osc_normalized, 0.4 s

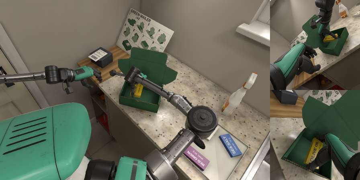R 564 -142 1015, 0 -7 -100, 100 -9 1, 96, tips 15 -14 122, 21 109 123, 4 108 124, -12 108 121, -28 102 104. L 492 62 1078, 29 -25 -93, -67 64 -38, 37, tips 15 -21 124, 21 -73 126, 3 -72 126, -13 -73 121, -27 -76 110. Base. Camera -49 -207 1708, 65 7 -76, 17 -98 5

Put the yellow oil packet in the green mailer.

[0.031, 0.011, -0.063, 0.000, 0.000, 0.000, -0.92, 0.000, 0.000, 0.000, 0.000, 0.000, 0.000, 0.000, 0.000, 0.000, 0.000, 0.000, 0.000, 0.000, 0.000, 0.000, 0.000, -0.002, 0.002, 0.000, 0.000, 0.000, 0.23, 0.000, 0.000, 0.000, 0.000, 0.000, 0.000, 0.000, 0.000, 0.000, 0.000, 0.000, 0.000, 0.000, 0.000, 0.000, 0.000, 0.000, 0.000]
